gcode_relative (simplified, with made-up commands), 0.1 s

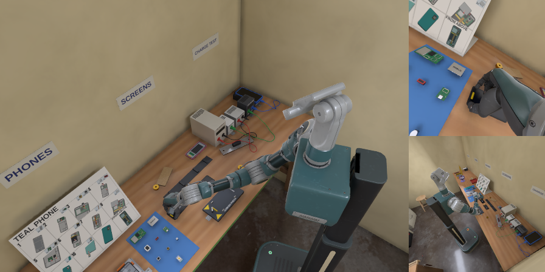R 588 89 15, 6 20 -98, 95 -31 -1, 24, tips 15 20 124, 15 73 125, 6 45 66, -10 42 58, -22 41 53. Base. Camera 125 632 1226, 29 -63 -72, -93 -35 -7

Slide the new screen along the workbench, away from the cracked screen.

G91 G1 X0.0 Y0.0 Z0.0 A0.0 B0.0 C0.0 S19.8
M100 (middle) 0.0 -1.0 0.8
M100 (ring) 0.1 0.0 1.4
M100 (little) -0.3 0.0 0.9
